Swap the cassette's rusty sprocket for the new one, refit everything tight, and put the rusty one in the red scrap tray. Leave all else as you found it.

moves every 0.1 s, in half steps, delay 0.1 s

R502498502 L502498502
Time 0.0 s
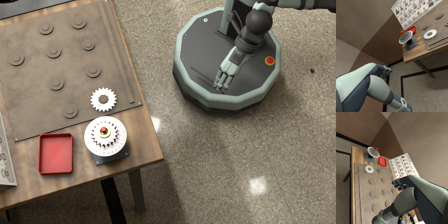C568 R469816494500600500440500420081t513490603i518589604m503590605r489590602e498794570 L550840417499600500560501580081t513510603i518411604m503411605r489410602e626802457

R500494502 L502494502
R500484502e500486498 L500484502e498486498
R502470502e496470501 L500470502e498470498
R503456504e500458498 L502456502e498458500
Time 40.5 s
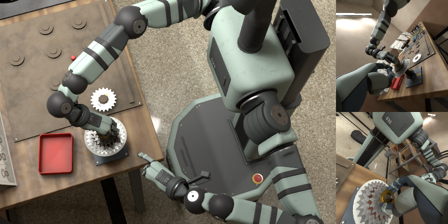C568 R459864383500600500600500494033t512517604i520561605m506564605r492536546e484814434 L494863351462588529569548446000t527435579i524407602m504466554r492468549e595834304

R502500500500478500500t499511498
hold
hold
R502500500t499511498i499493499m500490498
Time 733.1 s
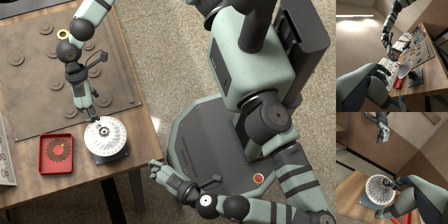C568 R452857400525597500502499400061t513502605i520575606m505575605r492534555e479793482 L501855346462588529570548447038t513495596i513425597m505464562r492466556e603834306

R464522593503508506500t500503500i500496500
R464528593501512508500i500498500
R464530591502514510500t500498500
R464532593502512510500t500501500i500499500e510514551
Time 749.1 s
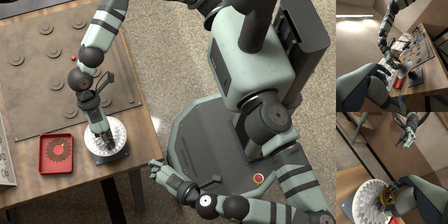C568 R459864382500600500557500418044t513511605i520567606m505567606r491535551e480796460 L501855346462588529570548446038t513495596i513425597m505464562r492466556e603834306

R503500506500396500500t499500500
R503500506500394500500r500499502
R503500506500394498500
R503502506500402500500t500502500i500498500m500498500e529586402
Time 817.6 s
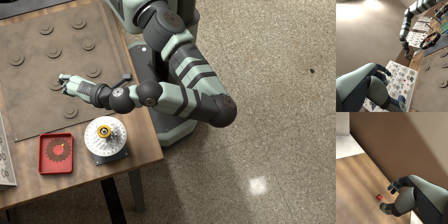C568 R323884481500600500405500469034t513516604i520562605m505562605r492534555e381800539 L440832401456588519581548465038t513495596i513425597m505464562r492466556e543829383

R491520497
hold
R502498502
hold
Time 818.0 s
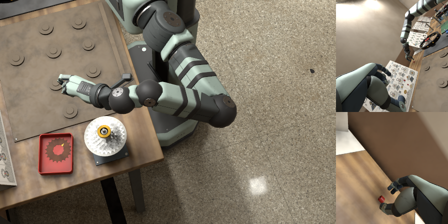C568 R322887480500600500405500469034t513516604i520562605m505562605r492534555e379803537 L440832401456588519581548465038t513495596i513425597m505464562r492466556e543829383

hold
hold
R501500504
hold
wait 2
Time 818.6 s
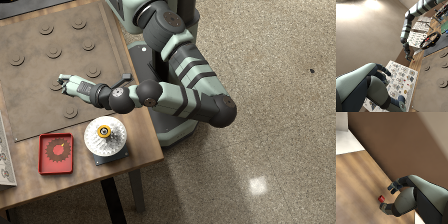C568 R321887480500600500405500469034t513516604i520562605m505562605r492534555e379803537 L440832401456588519581548465038t513495596i513425597m505464562r492466556e543829383

R496514503500498500500t500503500i500497500m500497500
R493530505500496500500t500504500i500498500m500498500
R493534505500496500500t500501500i500499500
R495526505t500501500i500499500m500499500
R499520504500498500500t500507499i500496499m500496499r500500499
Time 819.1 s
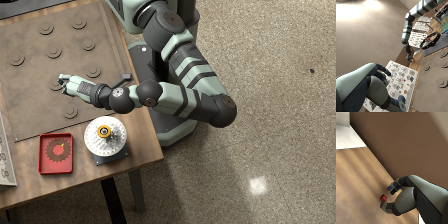C568 R320893481500600500406500467029t513519604i520560605m505560605r492534555e378806537 L440832401456588519581548465038t513495596i513425597m505464562r492466556e543829383

R502516502t500501500i500499500m500499500r500500501
hold
Rr500500501
Rm500501500
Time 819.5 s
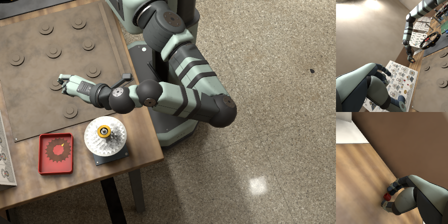C568 R320896481500600500406500466027t513520604i520559605m505559605r492534556e377808536 L440832401456588519581548465038t513495596i513425597m505464562r492466556e543829383

hold
hold
R502500502
R500502502
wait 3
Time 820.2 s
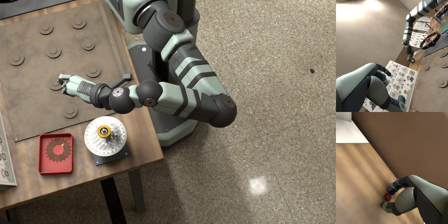C568 R320897481500600500406500466027t512519604i520559605m505559605r492534556e377809536 L440832401456588519581548465038t513495596i513425597m505464562r492466556e543829383

R502500502
R502502502
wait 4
R500502502
hold
hold
Ri500501500
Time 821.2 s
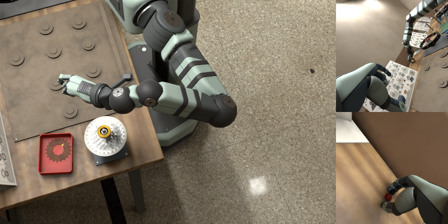C568 R320897481500600500406500466027t512519604i520559605m505559605r492534556e377809536 L440832401456588519581548465038t513495596i513425597m505464562r492466556e543829383

hold
R503500504
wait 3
R500498502t500503500i500497500m500497500
Rt500505500i500496500m500495500
Ri500496500
Rt500504500i500496500m500495500
Rt500504500i500496500m500495500
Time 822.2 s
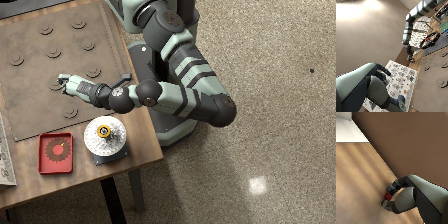C568 R320897481500600500406500466020t513523604i520556605m505555605r492534556e377809536 L440832401456588519581548465038t513495596i513425597m505464562r492466556e543829383

Ri500496500m500495500
Rt500504500i500495500m500495500
Rt500499500i500495500m500501500
Rt500501500i500499500m500499500
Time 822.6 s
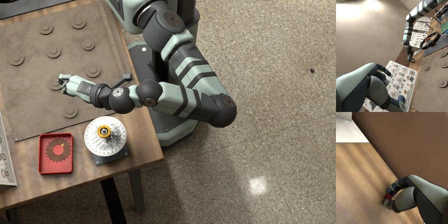C568 R320897481500600500406500466013t513525605i520552606m505551606r492534556e377809536 L440832401456588519581548465038t513495596i513425597m505464562r492466556e543829383

Rt500507498i500499499m500497498r500500499
Rt501509498r500500497
Rt501507498m500497499
Ri499497499
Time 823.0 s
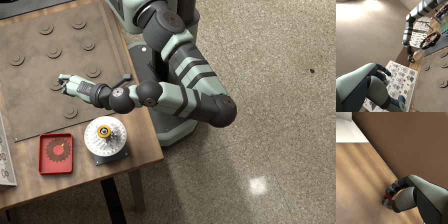C568 R320897481500600500406500466012t513527605i520552605m505551605r492534554e377809536 L440832401456588519581548465038t513495596i513425597m505464562r492466556e543829383

Rr500500498
Rt500505499m500496499
hold
Rr500501498
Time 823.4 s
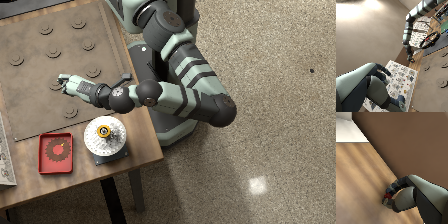C568 R320897481500600500406500466012t513526604i520552605m505551606r492534552e377809536 L440832401456588519581548465038t513495596i513425597m505464562r492466556e543829383

Rt500503499i500499500m500499499r500500499
Rt500501500i500501500m500501500r500500501
Rt500500499
Rt500499500i500501500m500501500
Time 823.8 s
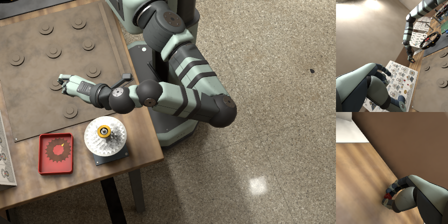C568 R320897481500600500406500466014t513526605i520552605m505551606r492534551e377809536 L440832401456588519581548465038t513495596i513425597m505464562r492466556e543829383

Ri500501500m500501500
Rt500499500i500502500m500502500
Rt500495500i500505500m500506500
Rm500508500r500500501
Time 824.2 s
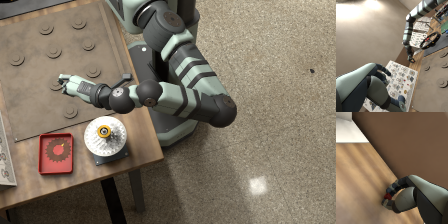C568 R320897481500600500406500466016t513524604i520554605m505553605r492534552e377809536 L440832401456588519581548465038t513495596i513425597m505464562r492466556e543829383

Rm500506500r500500502
Rm500502500r500500503
Ri500501500
hold
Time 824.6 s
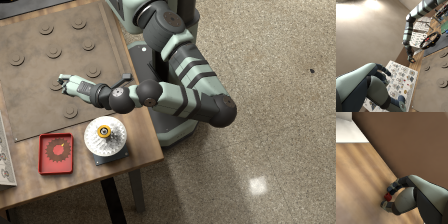C568 R320897481500600500406500466026t513520604i520559605m505559605r492534555e377809536 L440832401456588519581548465038t513495596i513425597m505464562r492466556e543829383

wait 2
R502494502
R502488502
R500482502
R501478504
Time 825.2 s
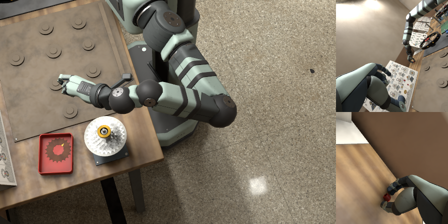C568 R320895481500600500406500466026t513520604i520559605m505559605r492534555e377808536 L440832401456588519581548465038t513495596i513425597m505464562r492466556e543829383

R503474504
R502474502
R500482500
hold
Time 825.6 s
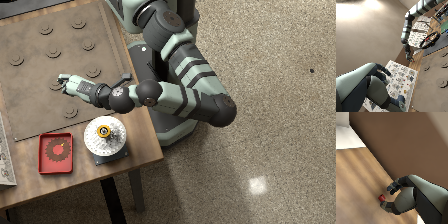C568 R320890481500600500406500466026t513520604i520559605m505559605r492534555e378805537 L440832401456588519581548465038t513495596i513425597m505464562r492466556e543829383

R500498502
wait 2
Rt500497501i500505501m500497498
Rt500488502i498515502m499486488
Rt500478500i497524500m499480474
